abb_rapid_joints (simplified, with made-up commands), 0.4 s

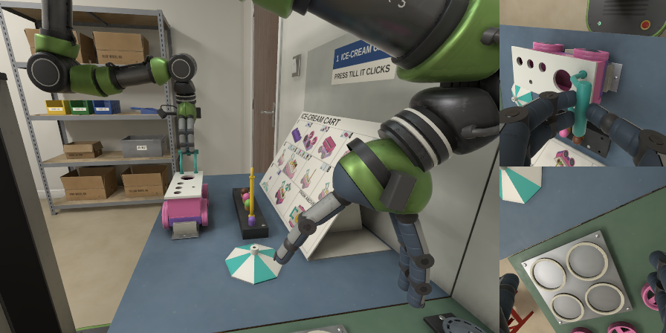R joints 15 47 17 3 -114 5, 550 -340 121, -17 5 -98, 93 -33 -17, 126, tips 0 -75 146, 12 74 147, -12 74 147. L joints -7 -19 119 -12 -101 -85, 335 149 161, 1 -48 -88, -1 88 -48, 6, tips 0 11 142, 12 -13 145, -12 -13 145. Torso joints 794. Base. Camera 399 -541 313, 17 94 -29, 99 -17 1
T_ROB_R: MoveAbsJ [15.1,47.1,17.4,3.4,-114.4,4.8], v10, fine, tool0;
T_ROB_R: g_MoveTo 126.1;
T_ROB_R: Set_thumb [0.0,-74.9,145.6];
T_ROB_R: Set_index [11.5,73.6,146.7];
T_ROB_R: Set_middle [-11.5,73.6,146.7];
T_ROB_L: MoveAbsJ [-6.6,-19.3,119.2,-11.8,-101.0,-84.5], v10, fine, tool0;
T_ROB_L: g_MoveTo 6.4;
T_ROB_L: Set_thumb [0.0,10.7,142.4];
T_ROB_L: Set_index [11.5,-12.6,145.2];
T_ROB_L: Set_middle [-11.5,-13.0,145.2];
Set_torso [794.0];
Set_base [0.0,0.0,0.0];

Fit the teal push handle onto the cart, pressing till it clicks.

T_ROB_R: MoveAbsJ [15.1,46.5,18.9,3.4,-115.2,4.8], v20, fine, tool0;
T_ROB_L: MoveAbsJ [-6.5,-19.8,119.6,-11.9,-100.6,-84.6], v10, fine, tool0;
T_ROB_L: g_MoveTo 14.1;
T_ROB_L: Set_thumb [0.0,15.1,142.8];
T_ROB_L: Set_index [11.5,-17.2,145.3];
T_ROB_L: Set_middle [-11.5,-17.5,145.5];
Set_base [0.1,-0.5,0.0];
